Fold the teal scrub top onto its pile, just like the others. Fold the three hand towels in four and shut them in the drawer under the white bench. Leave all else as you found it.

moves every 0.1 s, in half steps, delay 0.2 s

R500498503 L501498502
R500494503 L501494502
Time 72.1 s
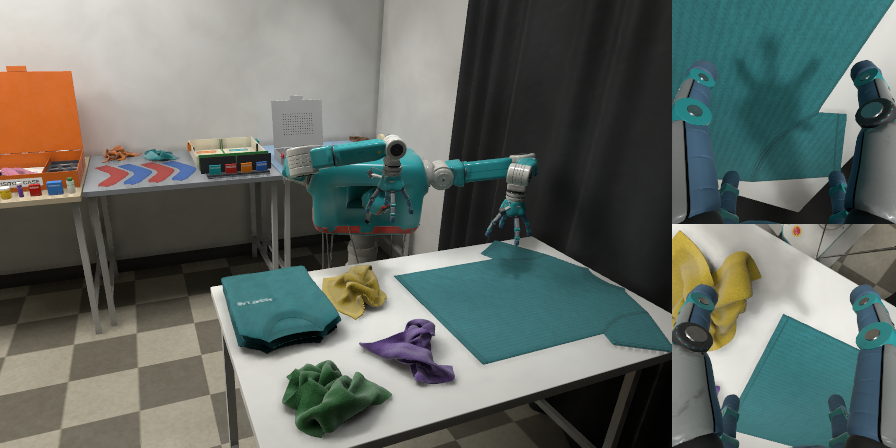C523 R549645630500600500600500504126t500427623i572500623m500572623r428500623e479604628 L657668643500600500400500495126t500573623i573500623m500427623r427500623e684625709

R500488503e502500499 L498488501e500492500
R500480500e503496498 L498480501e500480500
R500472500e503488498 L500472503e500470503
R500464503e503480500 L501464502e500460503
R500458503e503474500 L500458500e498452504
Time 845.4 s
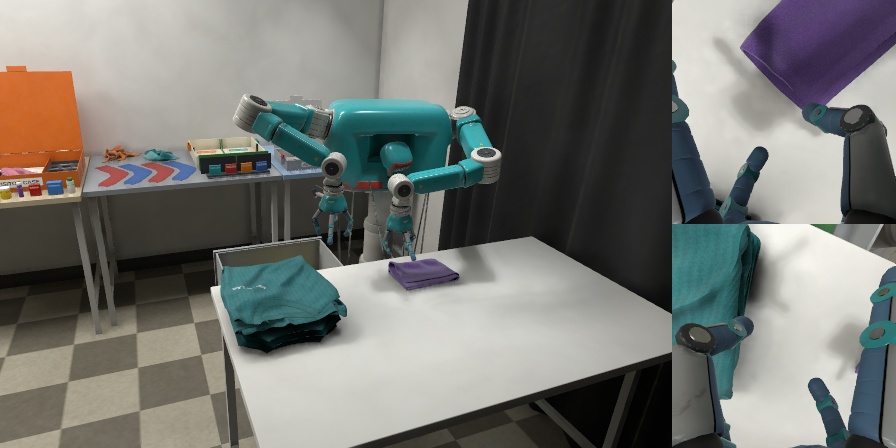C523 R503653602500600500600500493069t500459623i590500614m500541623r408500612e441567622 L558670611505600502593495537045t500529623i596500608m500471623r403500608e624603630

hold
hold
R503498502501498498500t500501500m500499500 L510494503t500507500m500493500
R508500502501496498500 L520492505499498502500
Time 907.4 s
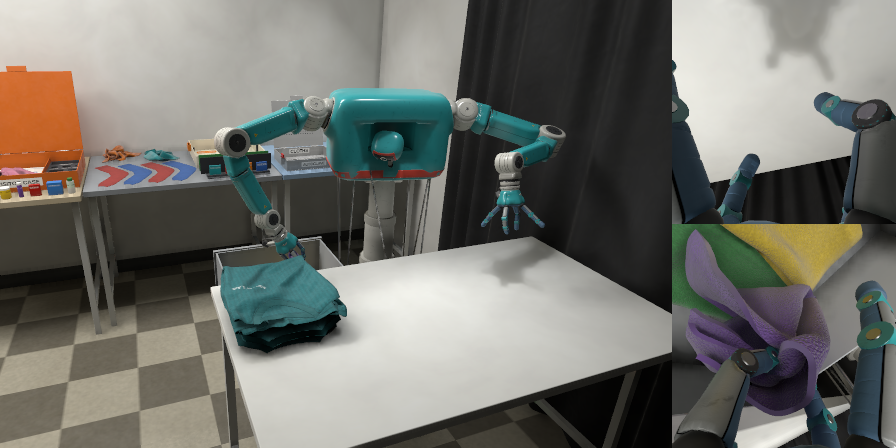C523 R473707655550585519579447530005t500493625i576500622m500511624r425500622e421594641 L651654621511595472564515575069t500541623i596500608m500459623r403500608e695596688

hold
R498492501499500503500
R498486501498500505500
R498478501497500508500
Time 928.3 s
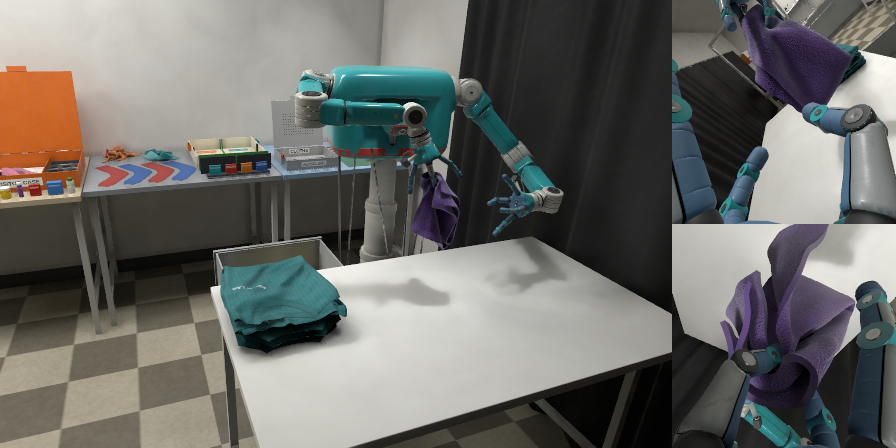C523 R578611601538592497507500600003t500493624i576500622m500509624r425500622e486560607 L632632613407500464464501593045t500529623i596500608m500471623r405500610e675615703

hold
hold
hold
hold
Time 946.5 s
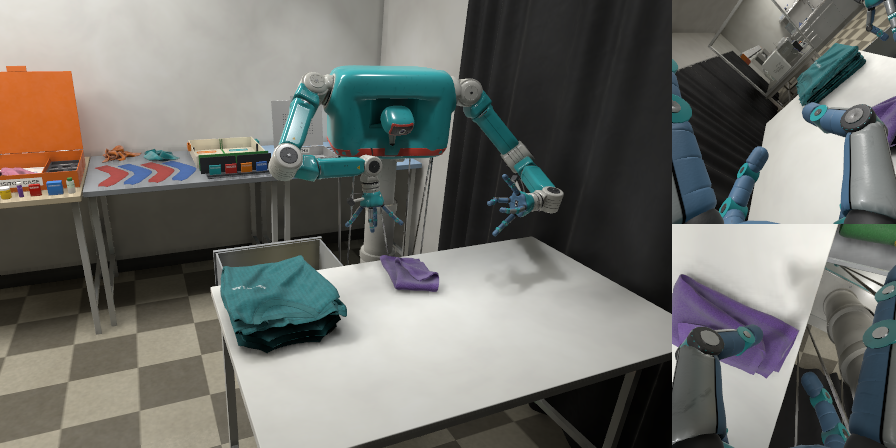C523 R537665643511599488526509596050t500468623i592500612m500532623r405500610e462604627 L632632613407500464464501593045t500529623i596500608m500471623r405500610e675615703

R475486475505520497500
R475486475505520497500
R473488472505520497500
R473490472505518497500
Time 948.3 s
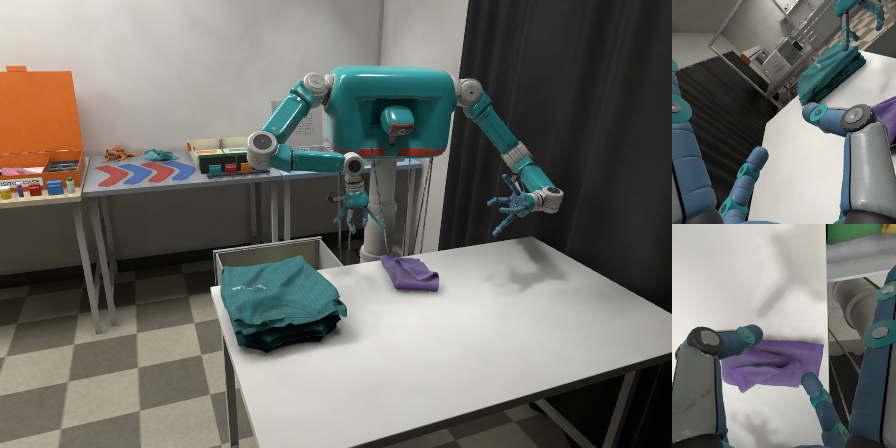C523 R524660629513599493556498583050t500468623i592500612m500532623r405500610e446597629 L632632613407500464464501593045t500529623i596500608m500471623r405500610e675615703

E501508
E504528
E507551
E508561
E506548
hold
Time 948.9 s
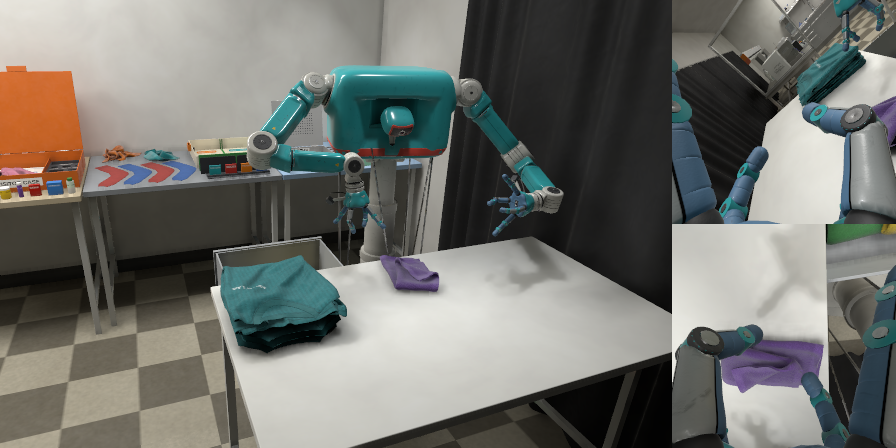C523 R524660629513599493556498583050t500468623i592500612m500532623r405500610e446597629 L632632613407500464464501593045t500529623i596500608m500471623r405500610e675615703

hold
hold
hold
hold
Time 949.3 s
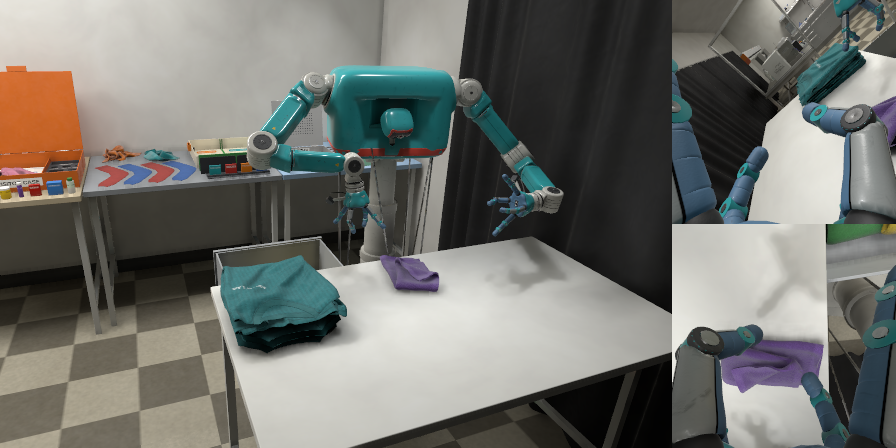C523 R524660629513599493556498583050t500468623i592500612m500532623r405500610e446597629 L632632613407500464464501593045t500529623i596500608m500471623r405500610e675615703

hold
L496502505504500500500t500503500m500497500
L490506509508498496500
L484512515514494492500t500502500m500498500
L479518518519492488500
L473522520525492486500
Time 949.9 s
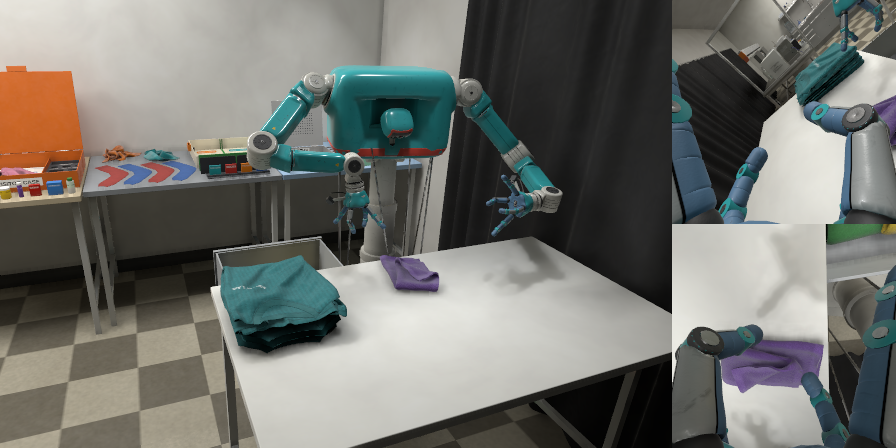C523 R524660629513599493556498583050t500468623i592500612m500532623r405500610e446597629 L631634614407504462462497593049t500532623i596500608m500469623r405500610e676614705

L470524523529490485500
L469526525529490485500
L469526525529490485500
L468526524527490484500
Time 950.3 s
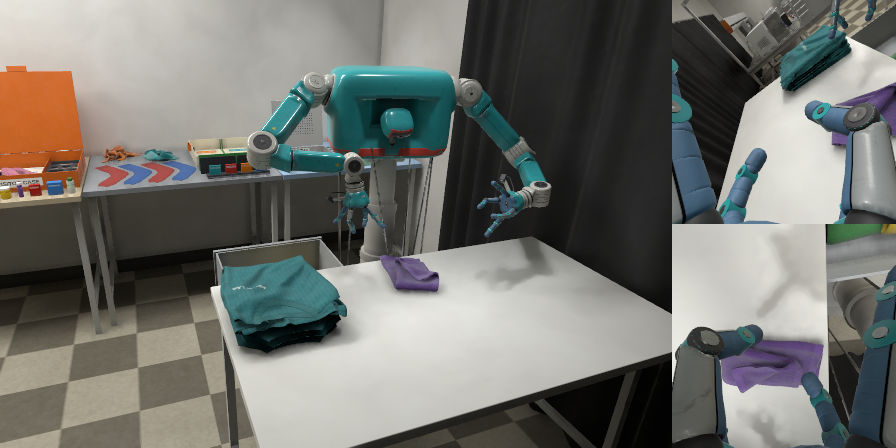C523 R524660629513599493556498583050t500468623i592500612m500532623r405500610e446597629 L625640618411521459455484588050t500532623i596500608m500468623r405500610e680610711

L468526524527490484500
L468526524530490483500e530458481
L468526524530490483500e532452471
L468526524529490485500
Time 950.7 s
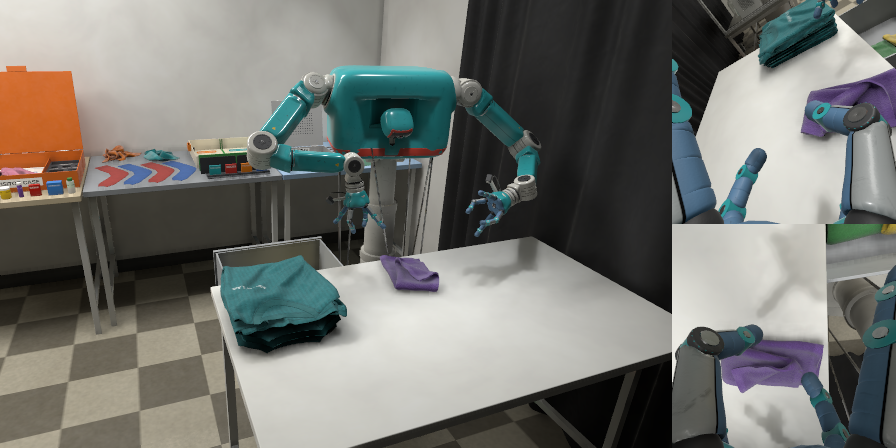C523 R524660629513599493556498583050t500468623i592500612m500532623r405500610e446597629 L618646623418539458446472580050t500532623i596500608m500468623r405500610e686603710

L468528524529490485500
L467528526527488484500
L469526527527486484500
L467526526525484484500
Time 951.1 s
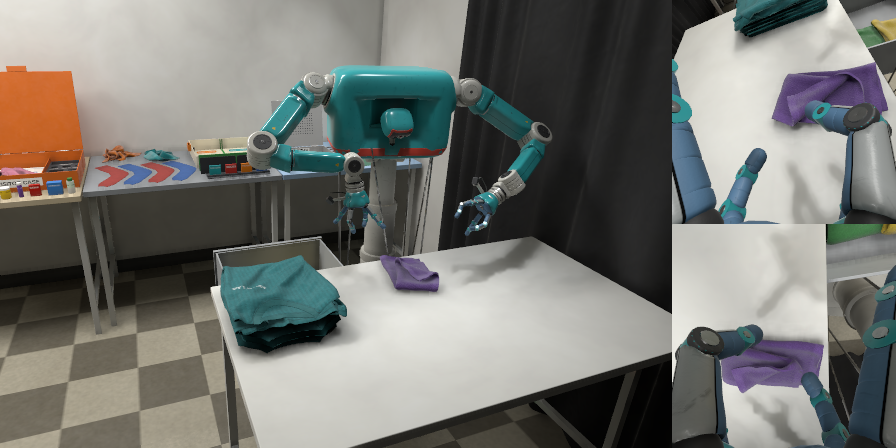C523 R524660629513599493556498583050t500468623i592500612m500532623r405500610e446597629 L611654629428559463435463567050t500532623i596500608m500468623r405500610e690595701

L465526525523480483500
L465524525520476482500
L468524524520476482500
L468526522520478482500
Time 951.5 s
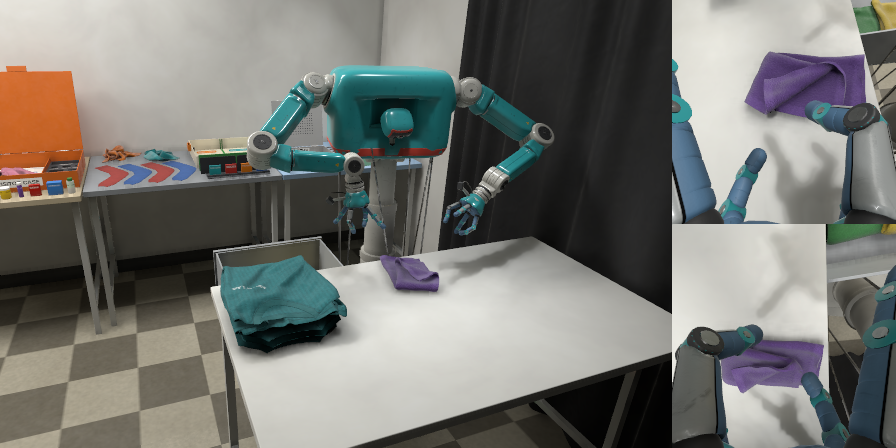C523 R524660629513599493556498583050t500468623i592500612m500532623r405500610e446597629 L604660634439571466425461553050t500532623i596500608m500468623r405500610e686603701

L466526524521478482500
L466526524521478484500
L465528525519478484500e448548491
L465530525520478482500
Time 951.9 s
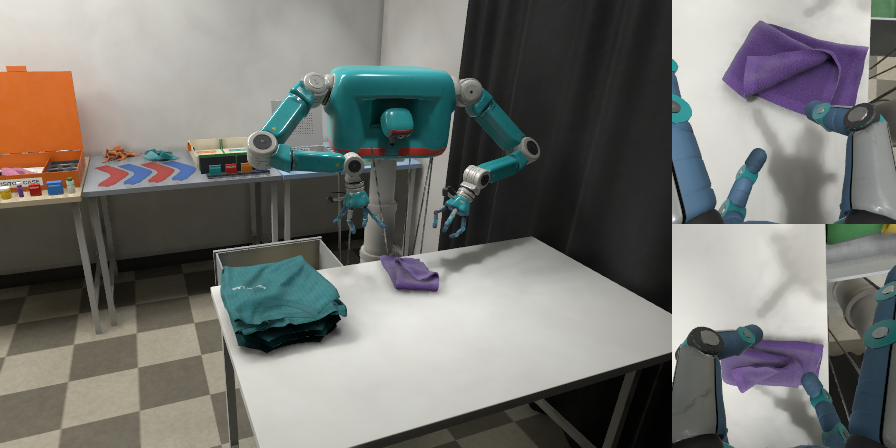C523 R524660629513599493556498583050t500468623i592500612m500532623r405500610e446597629 L597667639456584469411465531050t500532623i596500608m500468623r405500610e675615702

L466532524520478482500
L466534522521478482500
L468538522521480484500
L468544522516480485500
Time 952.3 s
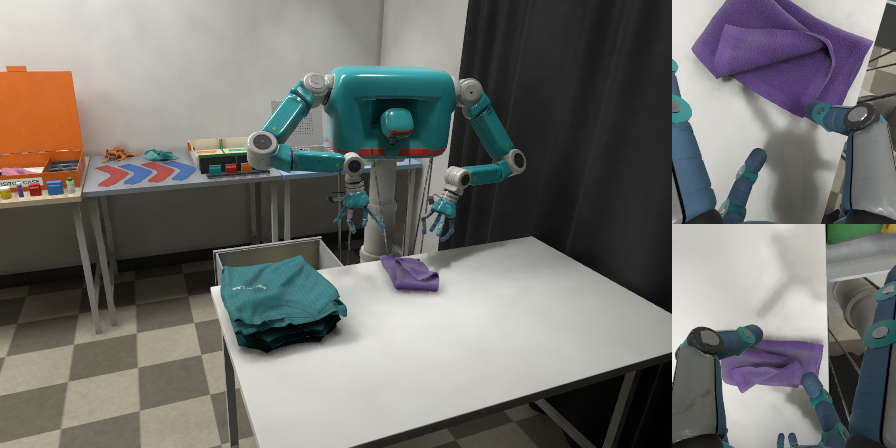C523 R524660629513599493556498583050t500468623i592500612m500532623r405500610e446597629 L591674644470592475405473513050t500532623i596500608m500468623r405500610e663625700

L470548523513482488500
L473548522510486491500
L479544518507488492500e465514502
L485534512505492493500
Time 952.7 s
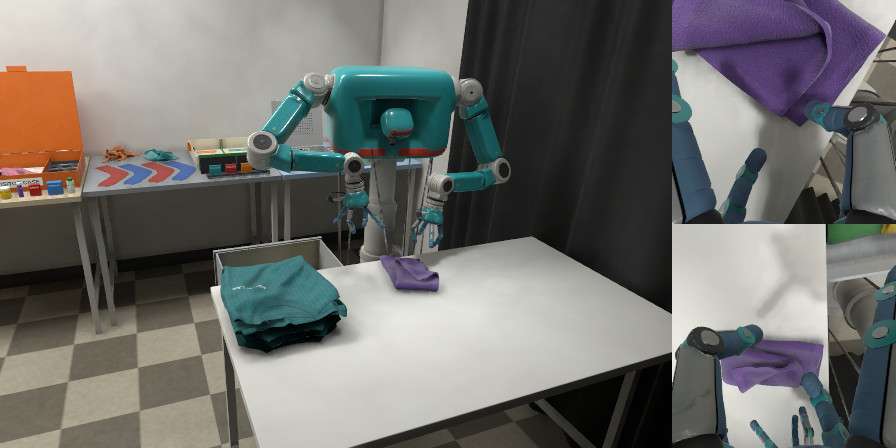C523 R524660629513599493556498583050t500468623i592500612m500532623r405500610e446597629 L584685649484597484402483495050t500532623i596500608m500468623r405500610e651631700

L491522507503494497500
L494510504
hold
hold
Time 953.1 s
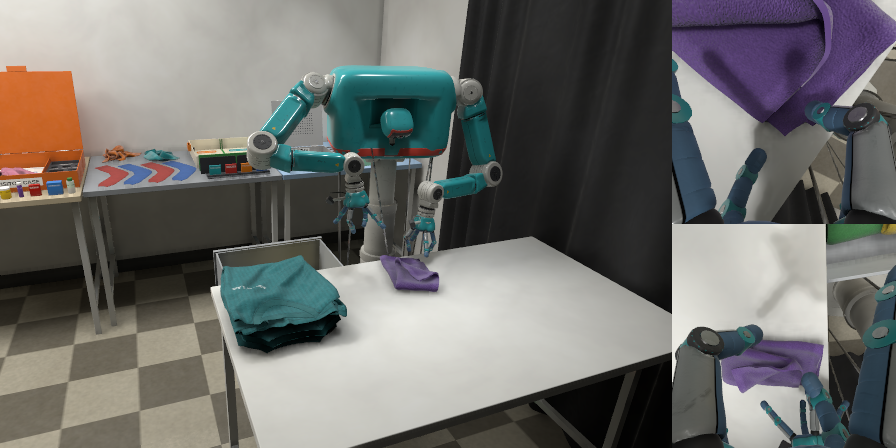C523 R524660629513599493556498583050t500468623i592500612m500532623r405500610e446597629 L581691651487598486401486490050t500532623i596500608m500468623r405500610e647632700

L502502501t500496500m500504500r498500498
L506508502t500495500m500505500
L506510502t500495500
L506510500t500495500m500505500r498500498
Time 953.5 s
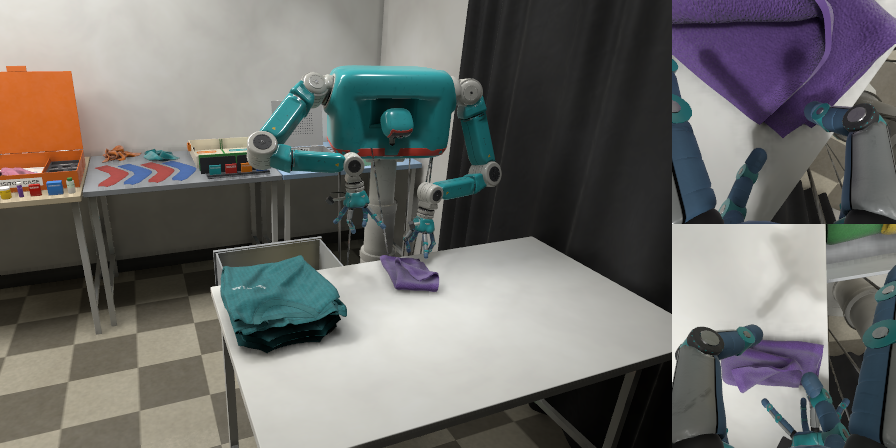C523 R524660629513599493556498583050t500468623i592500612m500532623r405500610e446597629 L582692651487598486401486490045t500529623i596500608m500471623r406500610e647632701

L506510500t500495500m500505500
L506510502t500497499m500505499r498500498
L504510501t500490496i496500503m500515494r500500499
L504510501t500497499i499500500m500504499r498500498
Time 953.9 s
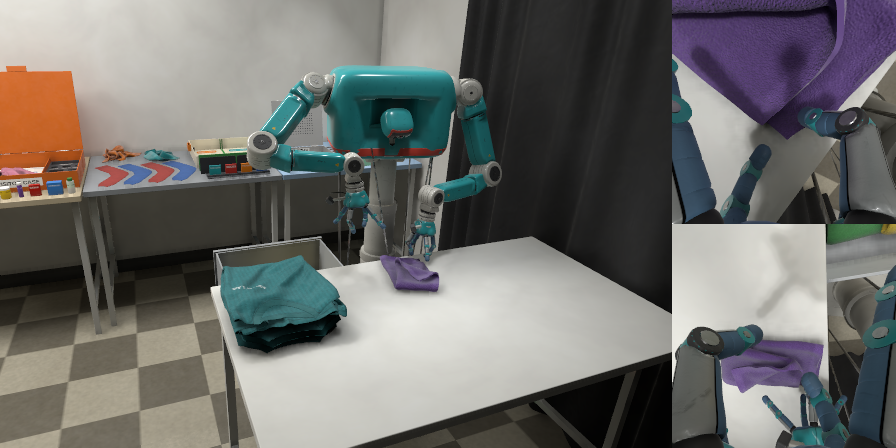C523 R524660629513599493556498583050t500468623i592500612m500532623r405500610e446597629 L583695651487598486401486490032t500523623i596500608m500477623r406500611e647632701

L504510501t500493497i497500503m500510496r499500499
L502510501t500504502i502500498m500494503r496500496
L500508500r498500498
L500506500t500505503
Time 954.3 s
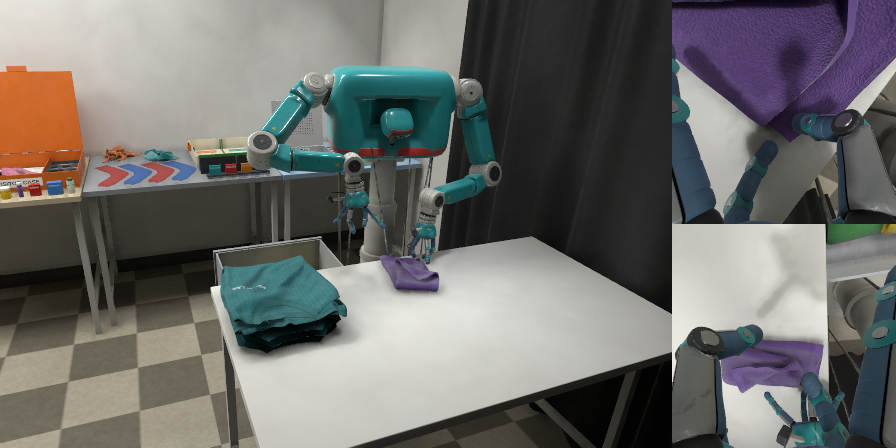C523 R524660629513599493556498583050t500468623i592500612m500532623r405500610e446597629 L584697651487598486401486490019t500517620i595500610m500485620r408500612e647632702

L500506500i503500497
Li503500497r498500498
L499500502
Lt500499500m500501500r494500495
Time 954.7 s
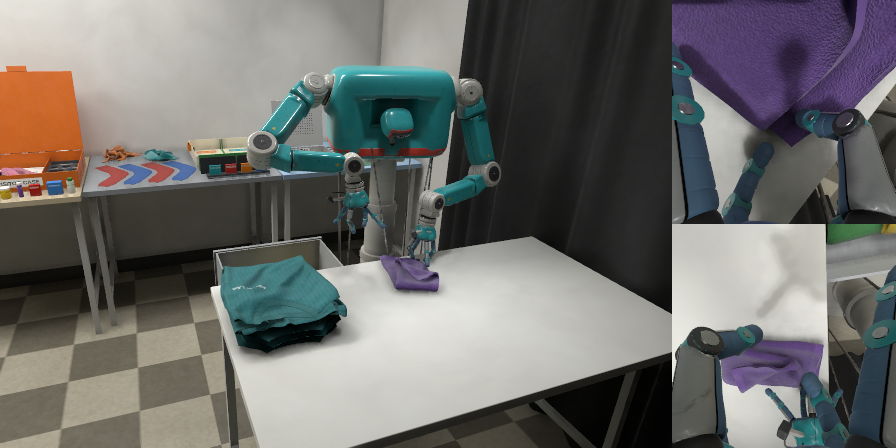C523 R524660629513599493556498583050t500468623i592500612m500532623r405500610e446597629 L584699651487598486401486490031t500522623i593500611m500478623r409500613e647632702

L497498501t500495498i502500498m500506498r495500495
L496498499t500497500i503500497m500503500r494500495
L496498500t500496498m500505498r497500498
L496498500t500491496i501500499m500512494r503500502
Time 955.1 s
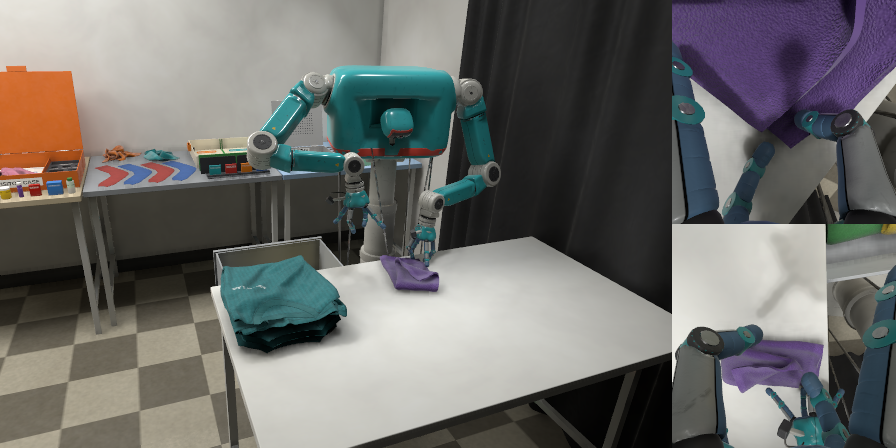C523 R524660629513599493556498583050t500468623i592500612m500532623r405500610e446597629 L583699651487598486401486490024t500519622i592500612m500481622r406500610e646633702

L496498500t500499500i504500497m500501500r500500499
L496498500t500495498i502500498m500508497r502500502
L496498500t500489494i501500500m500516491r503500503
L496498500t500481488i497500502m500526481r505500504
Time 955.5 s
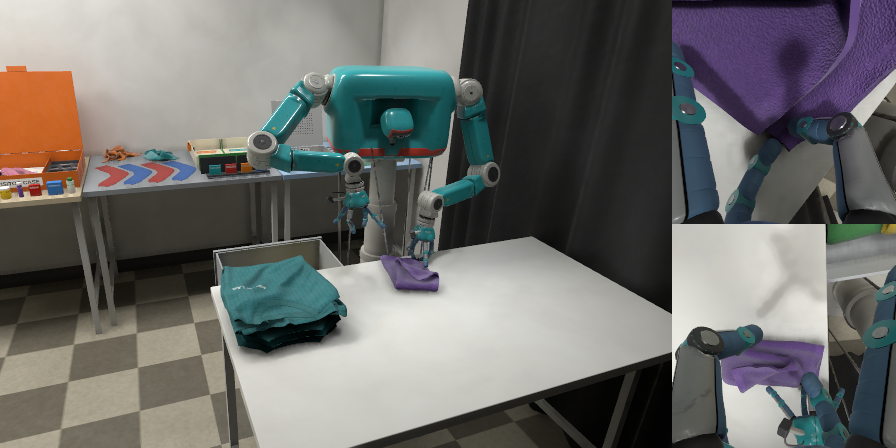C523 R524660629513599493556498583050t500468623i592500612m500532623r405500610e446597629 L582699651487598486401486490012t500514620i592500612m500488620r405500610e645633702

L496498500t500484490i496500503m500522484r505500504
L496498500t500489494i495500504m500514491r505500504
L496498499i494500504r506500504
L496498499t500508506i507500494m500488509r493500494
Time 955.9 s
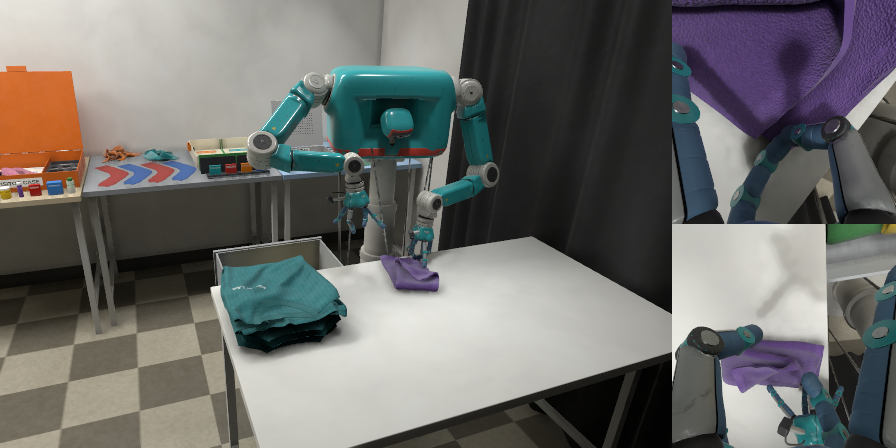C523 R524660629513599493556498583050t500468623i592500612m500532623r405500610e446597629 L581699651487598486401486490000t500506618i588500615m500498615r411500615e645633702

L496498500t500503505m500491508
Lm500492507
L497498501t500495501m500497502
Lt500493500m500501501
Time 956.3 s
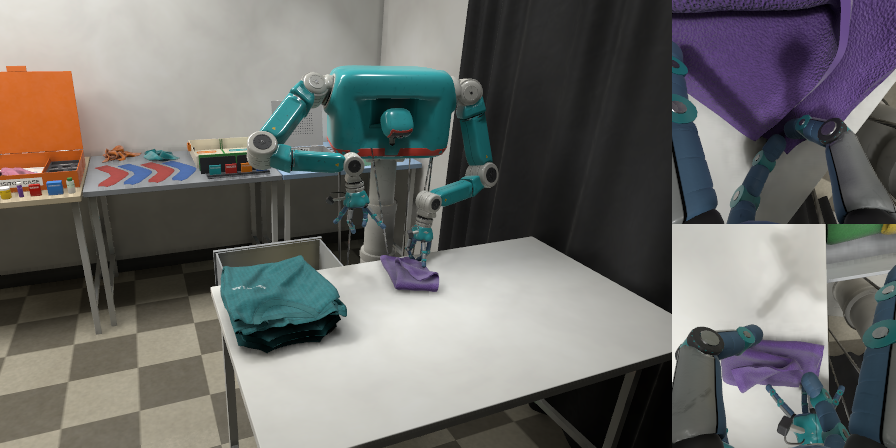C523 R524660629513599493556498583050t500468623i592500612m500532623r405500610e446597629 L581699650487598486401486490005t500509622i594500610m500491622r405500610e644633701

Lt500493500m500503501
hold
Lt500496500m500504500
Lt500496500m500505500
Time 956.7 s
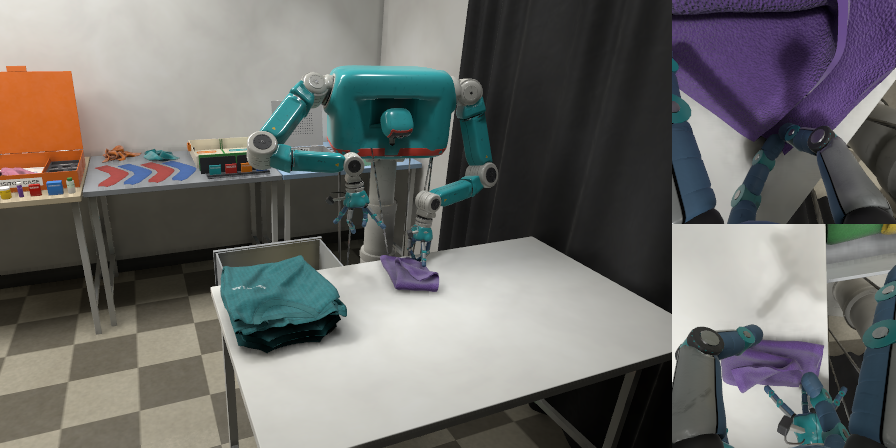C523 R524660629513599493556498583050t500468623i592500612m500532623r405500610e446597629 L580699650487598486401486490000t500503623i596500609m500492623r404500609e644633701

Lm500507501
Lm500507501
Lm500509500
Lt500486492i499500501m500518488r502500502
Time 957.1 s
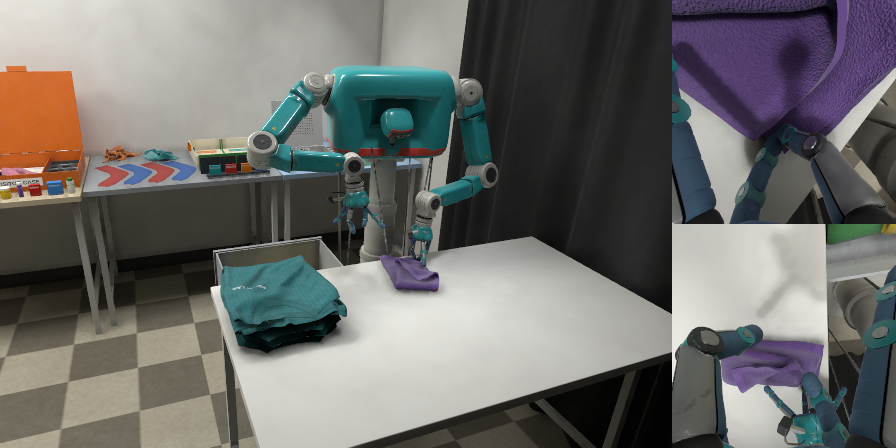C523 R524660629513599493556498583050t500468623i592500612m500532623r405500610e446597629 L580699650487598486401486490000t500503625i596500609m500494626r404500608e644633701

Lt500477484i495500504m500530476r505500504
Lt500470477m500538465
Li495500504r505500504
Lt500473478i495500504r505500504
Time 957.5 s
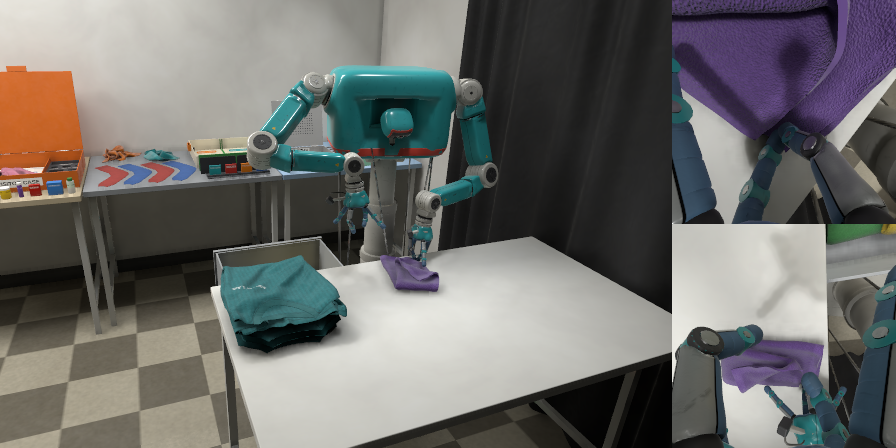C523 R524660629513599493556498583050t500468623i592500612m500532623r405500610e446597629 L580699650487598486401486490000t500502625i592500612m500495626r407500612e644633701

Li495500504m500538466r505500504
Li494500504r506500504
Li494500504r506500504
Li494500504r506500504
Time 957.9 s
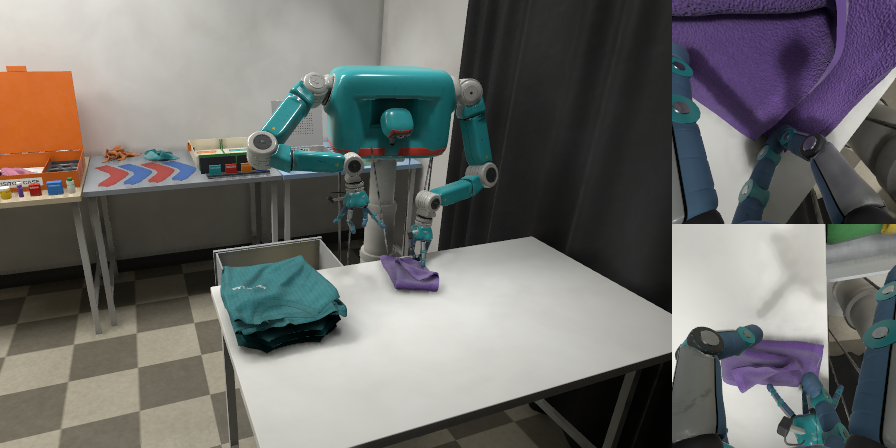C523 R524660629513599493556498583050t500468623i592500612m500532623r405500610e446597629 L580699650487598486402486490000t500500624i587500616m500494626r413500616e644633701

Li494500503r506500503
Lt500475480i495500503
L499502502501500498500r503500502
L501500503i496500502r504500502
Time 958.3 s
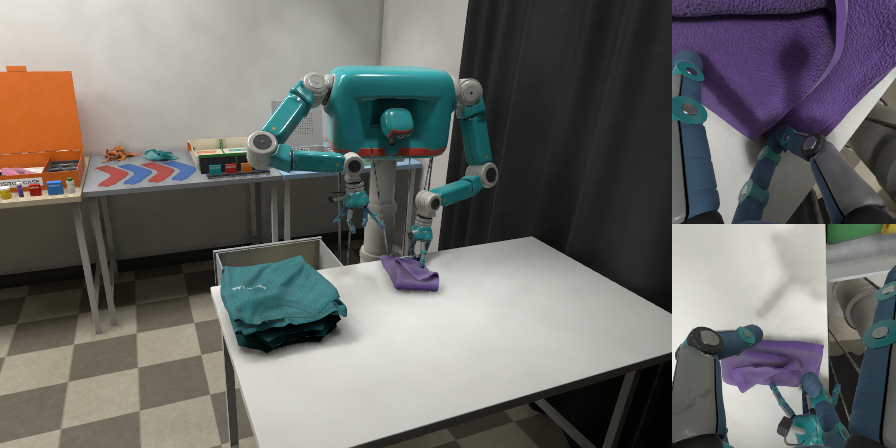C523 R524660629513599493556498583050t500468623i592500612m500532623r405500610e446597629 L580699650487598486402486490000t500500623i580500620m500494626r420500620e644633701

L502496501i498500501
L502492501r502500501e507498492
L502486501500502500500i499500500r501500500e508496490
L502482501501504498500t500475480r501500500
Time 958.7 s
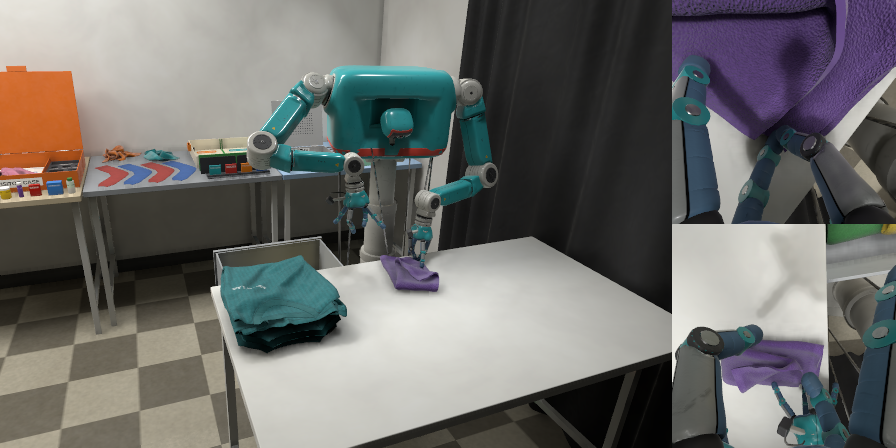C523 R524660629513599493556498583050t500468623i592500612m500532623r405500610e446597629 L581698650488598486401487490000t500500623i578500621m500494626r423500621e644633700

L502480501i499500500
L502480501501502498500i499500500r501500500
L502480501
L502480501501504498500t500503500i504500498m500503497r495500498
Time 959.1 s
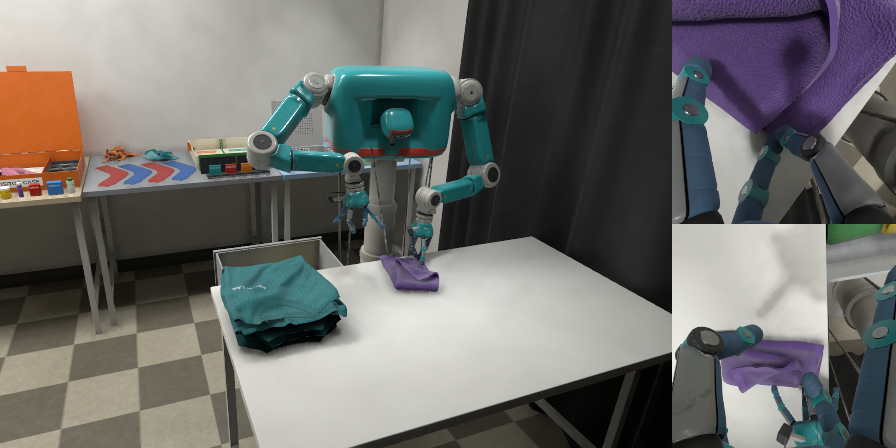C523 R524660629513599493556498583050t500468623i592500612m500532623r405500610e446597629 L581694650489598487401488492000t500500623i576500622m500494626r425500622e645632699

L502480501i511500494r488500494
L500482500i515500492r485500491
L500484500500502500500t500498498i513500492m500507496r487500492
L500488500r493500495
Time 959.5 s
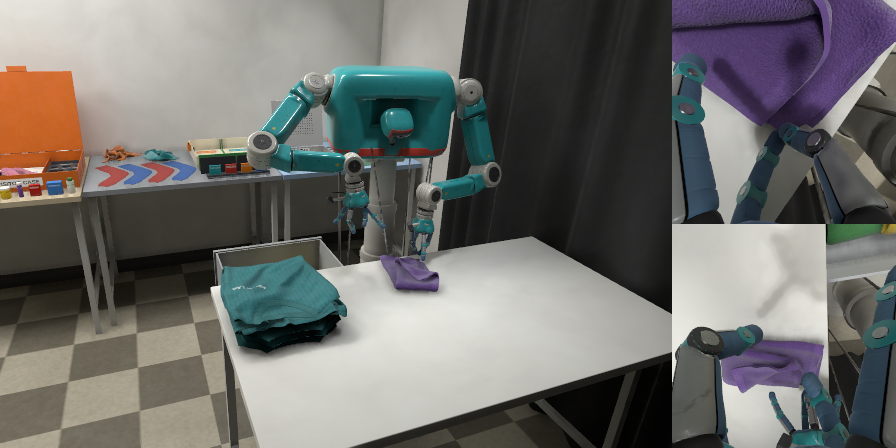C523 R524660629513599493556498583050t500468623i592500612m500532623r405500610e446597629 L581690650489599487401488494000t500504624i587500616m500494625r413500616e646632699

L502492501501502498500i504500497m500506497r496500497
L501494503i503500497m500506496
L499496502t500497498
Lr501500500
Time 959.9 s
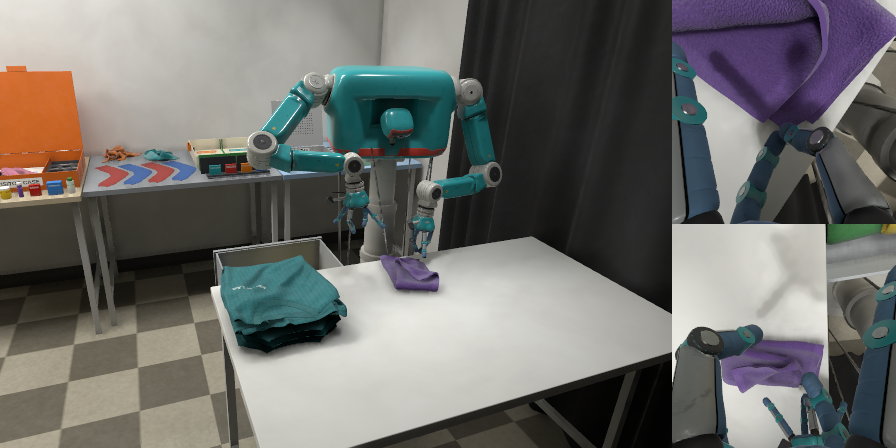C523 R524660629513599493556498583050t500468623i592500612m500532623r405500610e446597629 L582689650490599488401489495000t500504623i592500613m500494625r408500612e646632698

Li502500498m500507496r501500501
Lt500497498i504500497r502500501
L497500501500498500500t500505500i504500497m500499499r499500500
Lt500517501i506500495m500483500r497500498
L497500501t500526501i503500497m500477500r495500496
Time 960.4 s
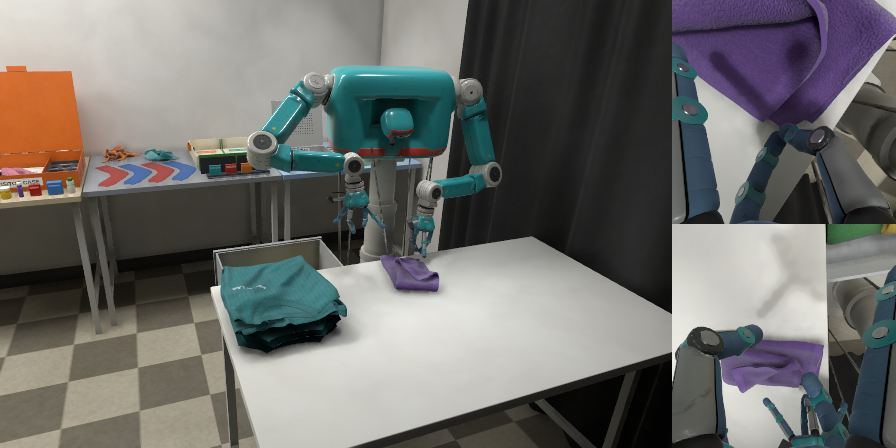C523 R524660629513599493556498583050t500468623i592500612m500532623r405500610e446597629 L581689650490599488401489495000t500505623i592500612m500494624r409500613e646632698

L497502501500498500500t500524500i503500497m500473500
L497502501t500517499
L497502501499498497500t500508499m500490499r498500498
L497502501
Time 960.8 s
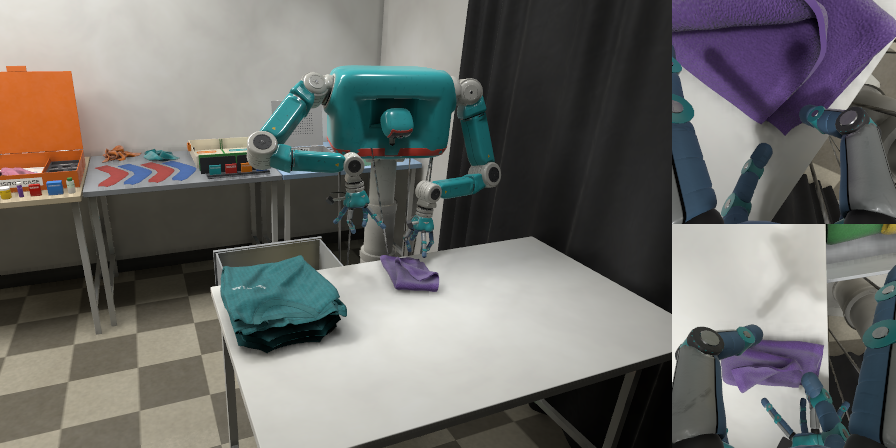C523 R524660629513599493556498583050t500468623i592500612m500532623r405500610e446597629 L581690650490599488401489494051t500532623i596500609m500468624r405500610e645632698

L497502501
L497502501500498500500
Lt500499500
L498500499500498500500
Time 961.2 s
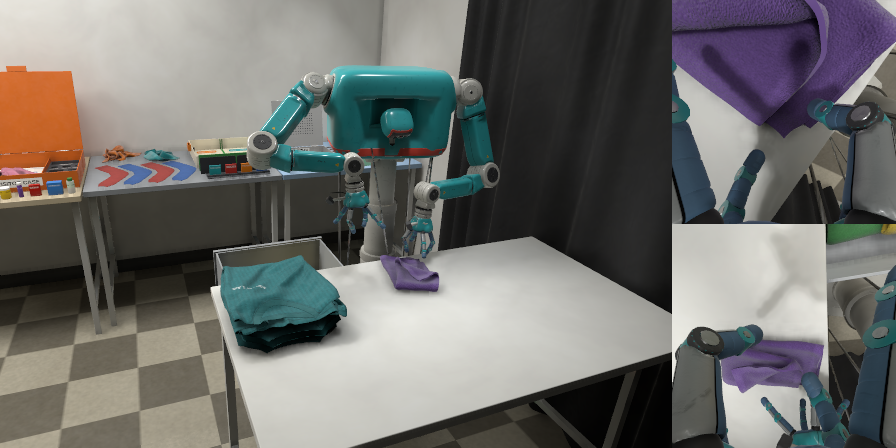C523 R524660629513599493556498583050t500468623i592500612m500532623r405500610e446597629 L580691650491599487401490493054t500534623i596500608m500466623r405500610e644633699

L498502499e490504509
L497502501498498499500e486506516
L497502501e486506516
L497502501501498498500
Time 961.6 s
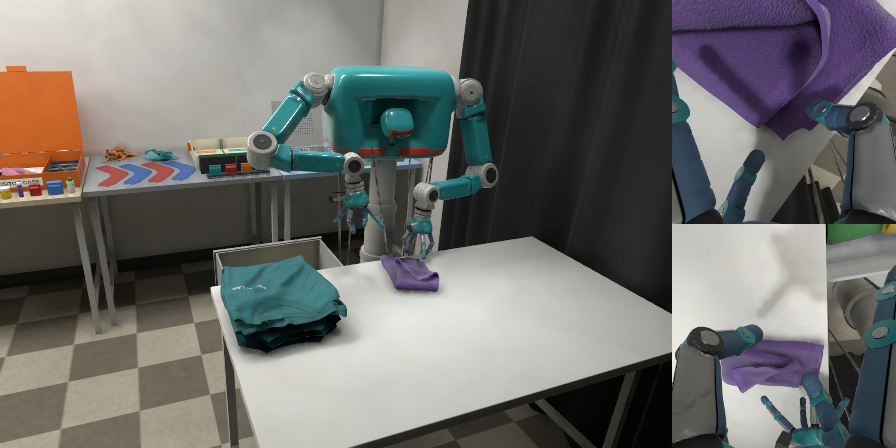C523 R524660629513599493556498583050t500468623i592500612m500532623r405500610e446597629 L580692650492599487401490491054t500533623i596500608m500466623r405500610e642633700

L497502501501498498500
hold
L497500501498498499500
hold
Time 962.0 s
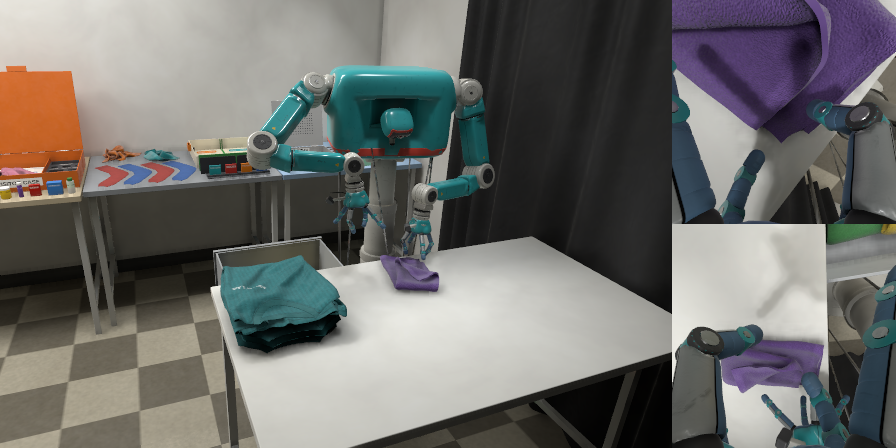C523 R524660629513599493556498583050t500468623i592500612m500532623r405500610e446597629 L579692650493599487401491490054t500533623i596500608m500466623r405500610e641634701

hold
hold
L502508501
L501516503
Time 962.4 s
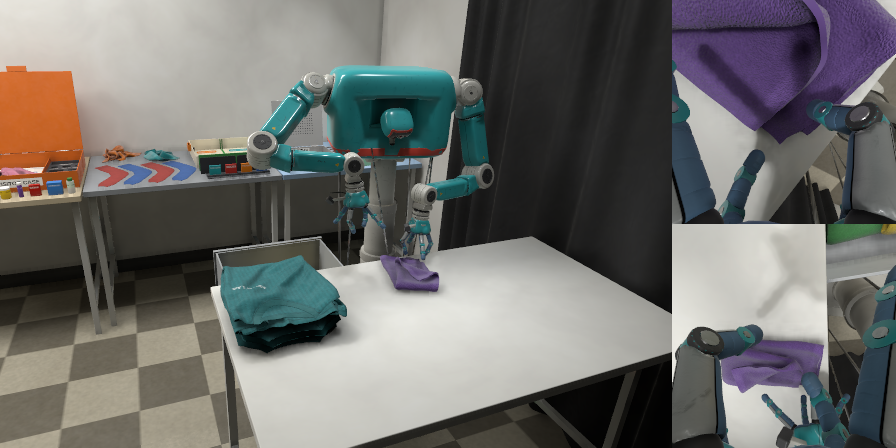C523 R524660629513599493556498583050t500468623i592500612m500532623r405500610e446597629 L579693650493599486401491490054t500533623i596500608m500466623r405500610e640634702

L500518504
L499518502
L500518500
L499516502
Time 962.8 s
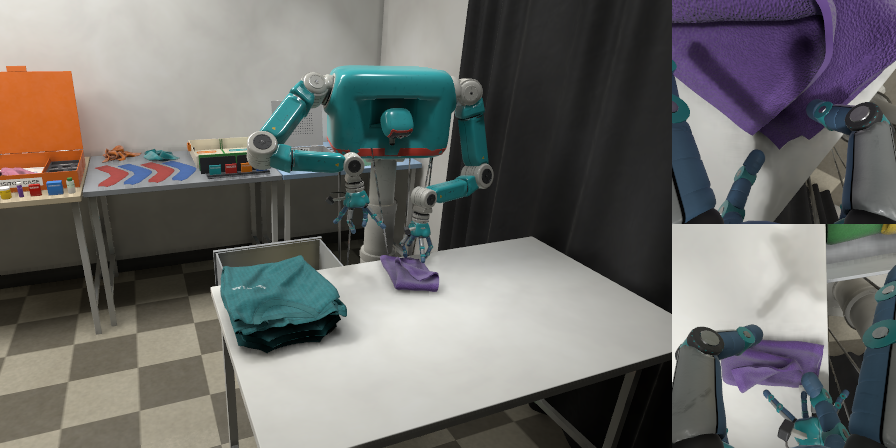C523 R524660629513599493556498583050t500468623i592500612m500532623r405500610e446597629 L579697651493599486401492490054t500533623i596500608m500466623r405500610e640634702

L499510502
hold
hold
Lt500498500m500503500
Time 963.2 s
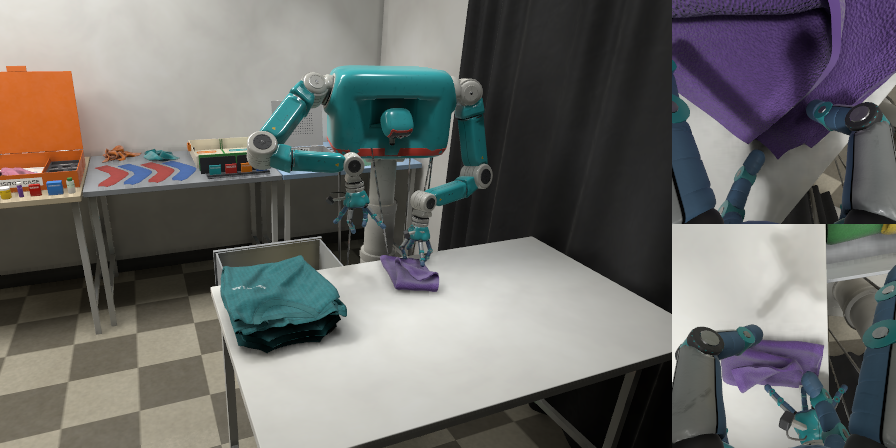C523 R524660629513599493556498583050t500468623i592500612m500532623r405500610e446597629 L579699651493599486401492490053t500533623i596500608m500466623r405500610e639635702

Lt500495499i499500501m500507499r499500499
Lt500488497i496500503m500517495r501500501
Lt500482493i495500504m500526490r504500503
Lt500482493i495500504m500524489r506500505
Lt500487495i495500504m500516493r506500505
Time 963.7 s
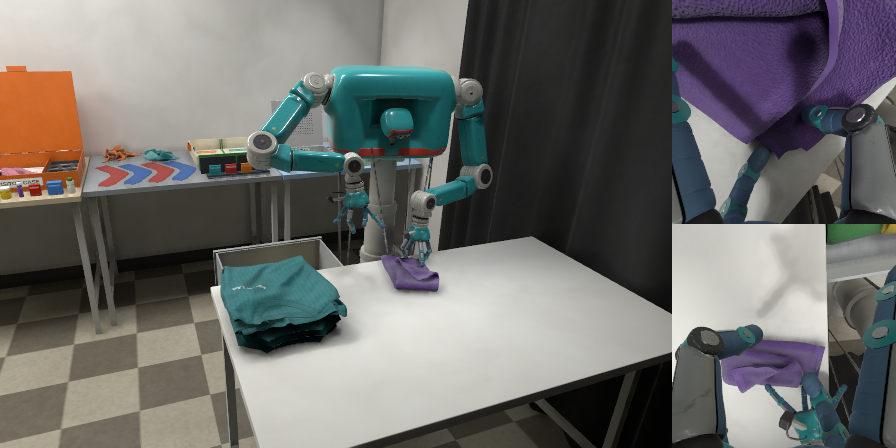C523 R524660629513599493556498583050t500468623i592500612m500532623r405500610e446597629 L579699651493599486401491490029t500523620i593500611m500480619r407500611e639635702

Lt500496501i495500504m500504501r505500504
Lt500501503i494500504m500496505r505500503
Lt500502503i494500504m500495505
Lt500500502i494500504m500497504r502500501
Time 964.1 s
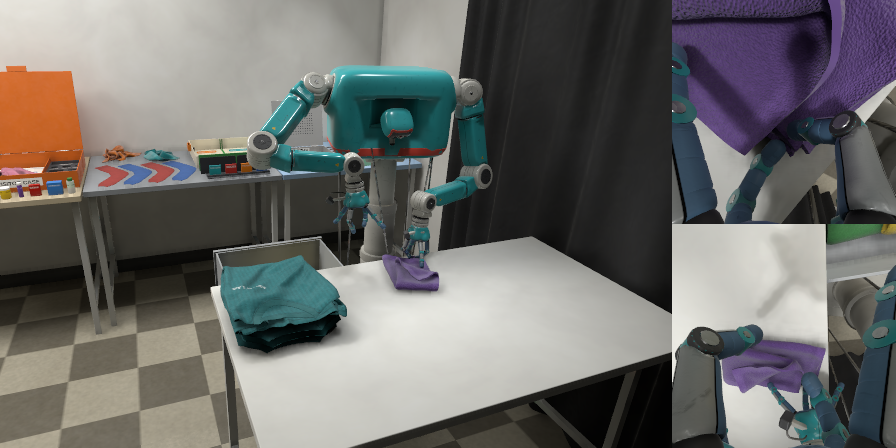C523 R524660629513599493556498583050t500468623i592500612m500532623r405500610e446597629 L579699651493599486401492490009t500513619i587500615m500491617r414500617e639635702

Lt500498502r502500501
Lt500500501i501500500m500498502r498500499
Lt500503501i508500494m500495502r492500495
Lt500507502i511500492m500492503r490500492
